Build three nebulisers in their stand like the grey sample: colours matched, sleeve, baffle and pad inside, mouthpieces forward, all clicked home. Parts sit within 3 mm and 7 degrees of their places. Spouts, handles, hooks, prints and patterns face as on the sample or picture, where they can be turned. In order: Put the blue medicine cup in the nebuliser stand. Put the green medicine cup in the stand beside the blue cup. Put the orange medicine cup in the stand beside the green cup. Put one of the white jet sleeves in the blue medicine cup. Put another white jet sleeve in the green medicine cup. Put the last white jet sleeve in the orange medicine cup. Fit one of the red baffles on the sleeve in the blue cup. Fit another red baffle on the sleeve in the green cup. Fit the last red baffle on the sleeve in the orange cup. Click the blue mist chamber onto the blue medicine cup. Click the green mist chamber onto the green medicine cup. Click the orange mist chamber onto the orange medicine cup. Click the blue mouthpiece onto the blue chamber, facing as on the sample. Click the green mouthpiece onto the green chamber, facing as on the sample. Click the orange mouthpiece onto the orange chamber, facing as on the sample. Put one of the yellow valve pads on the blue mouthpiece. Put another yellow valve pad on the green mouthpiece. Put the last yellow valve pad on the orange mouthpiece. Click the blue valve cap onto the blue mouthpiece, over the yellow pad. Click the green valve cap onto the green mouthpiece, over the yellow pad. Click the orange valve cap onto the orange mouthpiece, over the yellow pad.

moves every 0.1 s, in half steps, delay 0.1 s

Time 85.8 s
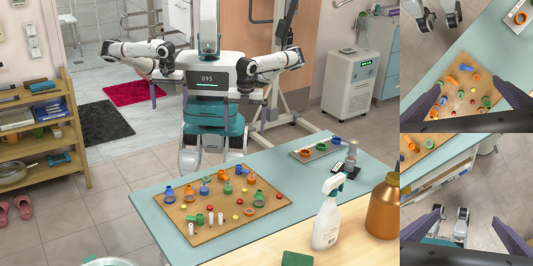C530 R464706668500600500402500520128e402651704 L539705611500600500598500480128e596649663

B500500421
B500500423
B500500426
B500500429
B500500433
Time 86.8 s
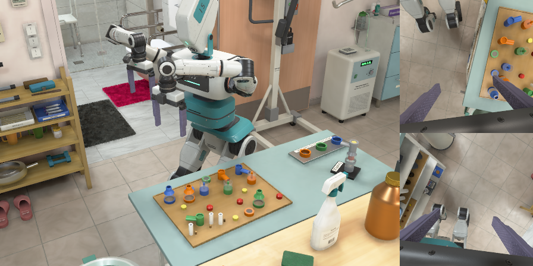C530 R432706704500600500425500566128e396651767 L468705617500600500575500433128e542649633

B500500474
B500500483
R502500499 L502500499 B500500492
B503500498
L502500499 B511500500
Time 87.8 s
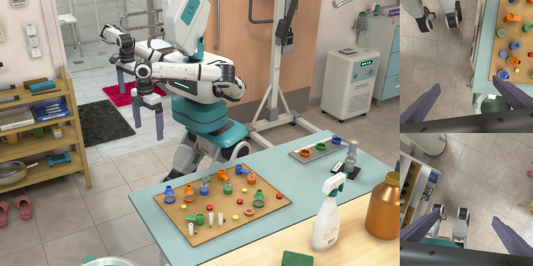C530 R418706698500600500430500572128e389651768 L447705609500600500570500428128e523649622

B561500500
R499500498 B563500500
B564500500
B564500500
B562500499
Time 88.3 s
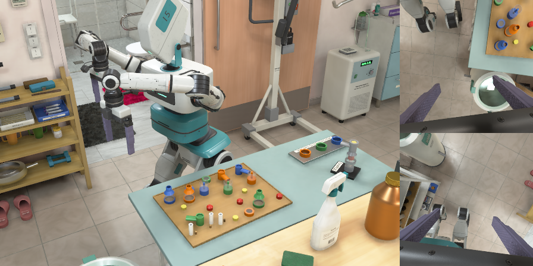C530 R392706674500600500430500572128e364651744 L422705585500600500570500428128e498649598

B557500499
B550500500
B542500500
B534500500
B524500500
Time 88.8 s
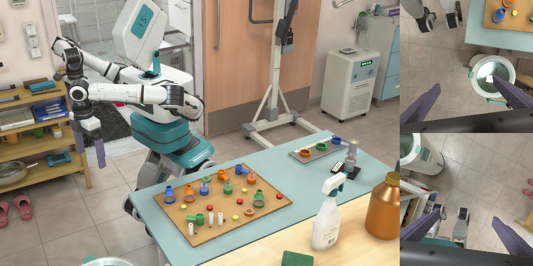C530 R372706654500600500430500572128e343651723 L401705565500600500569500428128e476649577

B514500500
B504500502
B499500509
B499500520
L502500499 B500500531
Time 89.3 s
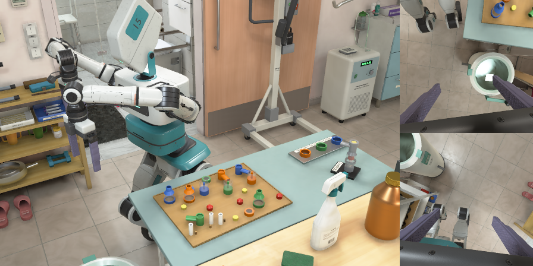C530 R369706649500600500429500570128e337651717 L400705561500600500571500429128e472649572

B501500542
R502500499 B501500551
L502500499 B500500559
B500500566
L503500501 B500500571
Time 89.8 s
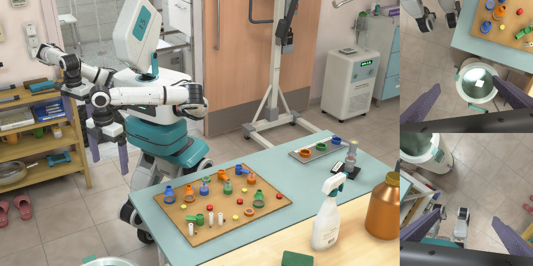C530 R378706633500600500417500556128e334651696 L425705552500600500583500444128e492649577

B500500574
B500500575
R500500500 B500500575
B500500572
B500500568
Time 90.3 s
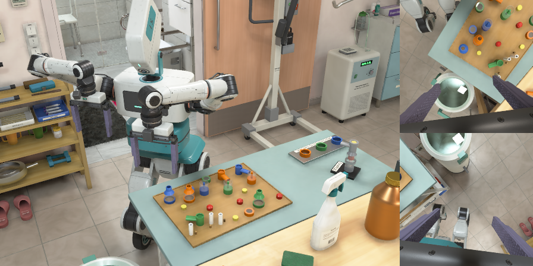C530 R396706614500600500404500530128e336651662 L465705550500600500595500470128e522650593

R500500500 B500500562
B500500555
B500500546
B500500536
R498500501 L497500499 B500500525
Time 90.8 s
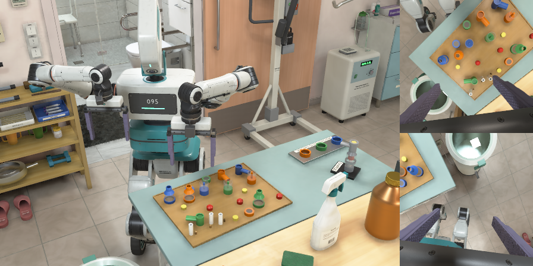C530 R413706603500600500400500508128e345651635 L494705556500600500600500491128e542650611

B500500513
R497500499 L497500499
hold
hold
hold
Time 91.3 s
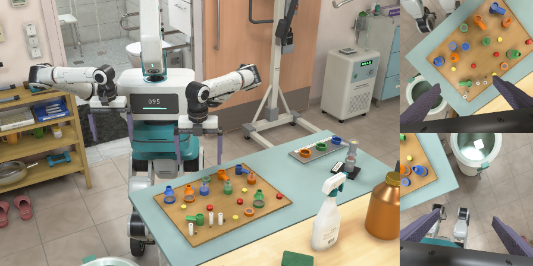C530 R416706602500600500400500505128e347651630 L498705557500600500600500495128e545650615

R494500509
R485500517
R477500527
R474500530500498500500
R480500524
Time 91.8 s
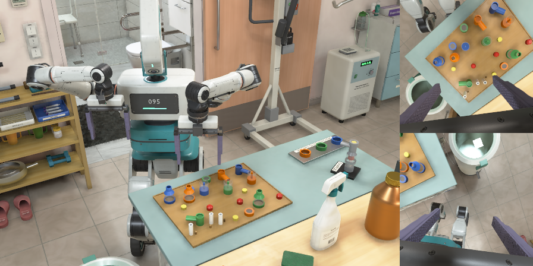C530 R412706606500600500400500505128e344652633 L498705557500600500600500495128e545650615

R488500515
hold
R498500501
hold
R500500500
hold
L500500500500498500500
L499502503500496500500
